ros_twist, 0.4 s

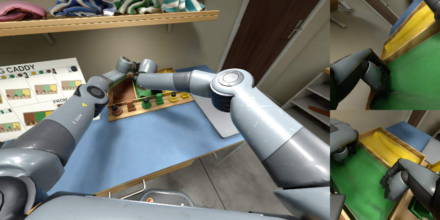R 691 134 845, 9 40 -91, 65 -71 -25, 0, tips 23 43 81, 23 47 124, 6 45 76, -13 40 68. L 847 197 846, 39 -3 -92, -66 69 -30, 0, tips 23 -44 81, 24 -48 124, 6 -44 75, -13 -40 67. Base. Head 5 49. Camera 128 6 1297, 66 5 -75, 8 -100 0

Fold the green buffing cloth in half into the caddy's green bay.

right_twist: {linear: {x: -0.009, y: 0.005, z: 0.028}, angular: {x: -0.18, y: -0.01, z: 0.16}}
right_gripper: {position: 0.000}
right_thumb: {thumb_x: 0.000, thumb_y: 0.000, thumb_z: 0.000}
right_index: {index_x: 0.000, index_y: 0.000, index_z: 0.000}
right_middle: {middle_x: 0.000, middle_y: -0.001, middle_z: -0.004}
right_ring: {ring_x: 0.000, ring_y: 0.000, ring_z: 0.000}
left_twist: {linear: {x: 0.001, y: 0.010, z: 0.028}, angular: {x: -0.06, y: 0.00, z: 0.04}}
left_gripper: {position: 0.000}
left_thumb: {thumb_x: 0.000, thumb_y: 0.000, thumb_z: 0.000}
left_index: {index_x: 0.000, index_y: 0.004, index_z: 0.000}
left_middle: {middle_x: 0.000, middle_y: 0.000, middle_z: 0.000}
left_ring: {ring_x: 0.000, ring_y: 0.000, ring_z: 0.000}
cmd_vel: {linear: {x: 0.000, y: 0.000}, angular: {z: 0.003}}
head: {pan: 0.00, tilt: 0.00}
